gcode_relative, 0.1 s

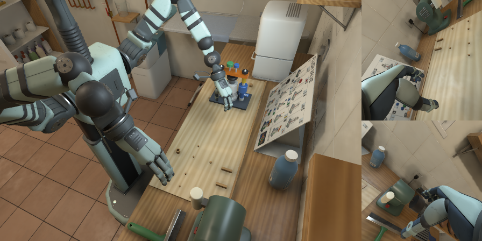R 537 -188 418, 0 0 -100, 100 0 0, 81, tips 13 -10 103, 18 89 104, 3 90 105, -11 90 102. L 462 310 153, 0 0 -100, -90 43 0, 61, tips 13 -3 104, 20 -76 105, 5 -76 105, -8 -34 55. Base. Camera 786 -354 883, -44 50 -75, 81 57 -9

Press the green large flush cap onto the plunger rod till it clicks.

T1 G91 G1 X0.0 Y-0.3 Z-0.1
T2 G91 G1 X0.0 Y0.0 Z0.0 A0.0 B0.0 C0.0 S60.8
